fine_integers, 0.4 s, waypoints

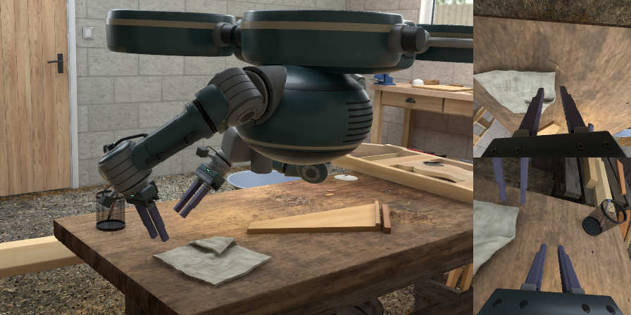R 390 -41 794, 29 59 -75, 95 -24 18, 22. L 319 107 781, -11 -40 -91, 99 -8 -9, 32. Camera -660 1008 1253, 62 -76 -20, -77 -64 4
39009,-4100,79379,-20694,-17313,-9342,2238,31855,10655,78057,20948,19633,-5395,3244

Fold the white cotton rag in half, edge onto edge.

29534,-3067,78075,-18340,-20156,-5956,2238,31849,10707,78061,20916,19767,-5296,3244
